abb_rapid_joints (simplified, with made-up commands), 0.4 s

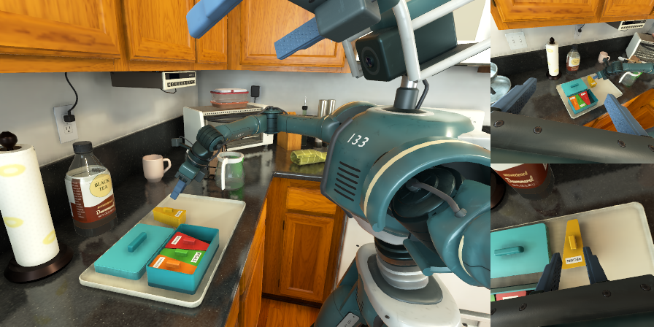R joints 87 40 -91 102 -121 75 68, 567 -164 1027, 52 -2 -86, -3 -100 0, 35. L joints 39 98 29 120 -54 75 7, 302 277 1428, 75 -52 -41, -61 -79 -11, 110. Torso joints 452. Base. Camera 265 574 1398, 12 -94 -33, -99 -13 2
T_ROB_R: MoveAbsJ [87.5,40.3,-90.8,101.8,-121.1,74.7,68.0], v10, fine, tool0;
T_ROB_R: g_MoveTo 35.2;
T_ROB_L: MoveAbsJ [38.9,98.3,28.5,120.0,-53.7,74.7,7.3], v10, fine, tool0;
T_ROB_L: g_MoveTo 110.0;
Set_torso [452.4];
Set_base [0.0,0.0,0.0];

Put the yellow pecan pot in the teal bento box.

T_ROB_R: MoveAbsJ [86.5,39.7,-91.1,100.2,-121.8,73.6,67.6], v20, fine, tool0;
T_ROB_L: MoveAbsJ [38.8,98.4,28.5,119.9,-53.6,74.6,7.2], v10, fine, tool0;
